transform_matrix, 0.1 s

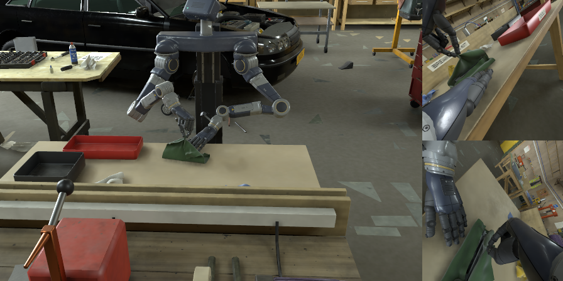R 463 -77 934, 30 -7 -95, 23 97 1, 0, tips 15 40 123, 16 54 124, 7 45 63, -11 43 56, -22 42 51. L 338 -29 786, 17 -23 -96, -80 54 -27, 29, tips 55 -104 75, 27 -143 97, 4 -152 105, -17 -145 97, -39 -123 85. Base. Camera 2239 151 1744, -90 -5 -43, -6 100 -1
right matrix: -0.925 0.231 0.302 0.463 0.221 0.973 -0.066 -0.077 -0.309 0.006 -0.951 0.934; gripper: 0.000; thumb: 0.015 0.040 0.123; index: 0.016 0.054 0.124; middle: 0.007 0.045 0.063; ring: -0.011 0.043 0.056; little: -0.022 0.042 0.051
left matrix: -0.582 -0.795 0.170 0.338 -0.808 0.541 -0.234 -0.029 0.094 -0.273 -0.957 0.786; gripper: 0.029; thumb: 0.055 -0.104 0.075; index: 0.027 -0.143 0.097; middle: 0.004 -0.152 0.105; ring: -0.017 -0.145 0.097; little: -0.039 -0.123 0.085
base: 0.000 0.000 0.000

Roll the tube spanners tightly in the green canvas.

right thumb: 0.019 0.064 0.112; index: 0.021 0.031 0.112; middle: 0.007 0.044 0.064; ring: -0.011 0.043 0.055
left matrix: -0.582 -0.795 0.172 0.340 -0.808 0.542 -0.231 -0.029 0.090 -0.274 -0.958 0.786; gripper: 0.030; middle: 0.004 -0.155 0.101; ring: -0.018 -0.145 0.098
